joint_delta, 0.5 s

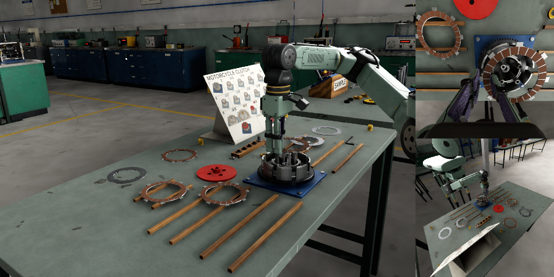R joints 62 110 -69 119 118 -97 78, 604 25 128, 0 0 -100, -27 -96 0, 22. Torso joints 609. Base. Camera 397 964 468, 39 -87 -31, -92 -40 -4

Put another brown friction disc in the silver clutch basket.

R501482481515480514503491 B500500500
